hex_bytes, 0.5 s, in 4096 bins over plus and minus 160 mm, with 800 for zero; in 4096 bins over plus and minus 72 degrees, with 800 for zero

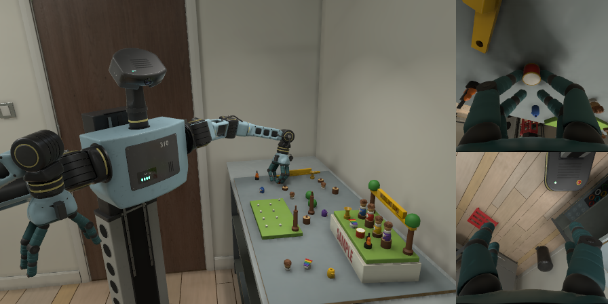R -366 382 566, 0 100 0, 65 0 76, 112, tips 19 -66 131, 19 66 131, -19 66 131, -19 -66 131. L 216 617 1444, -23 95 -21, 67 0 -74, 23, tips 19 19 132, 19 -20 132, -19 -17 131, -19 17 131. Base. Camera 652, -1 30 95, 100 5 0

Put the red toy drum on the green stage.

80080080080080080000080080080080080080080080080080080080077E8347D58197FF84CF468007617AC80090C77F8008F379780070E78C800800800
